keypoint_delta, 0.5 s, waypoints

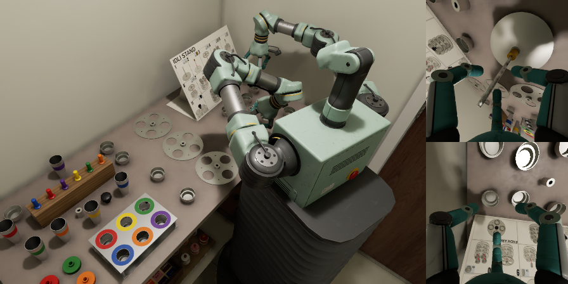R 241 826 1292, 0 100 -1, -84 0 -54, 74, tips 0 -45 146, 39 23 147, -39 22 147. L 197 859 969, -45 84 29, 72 54 -43, 53, tips 0 35 138, 30 -18 139, -29 -17 138. Base. Camera 969, 3 72 70, 100 -4 0

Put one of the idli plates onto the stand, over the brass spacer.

R509565518503499503496500498t500500500i500500500m500501500 L483421501506502487504515473t500497496i497501493m501500495 B500500500
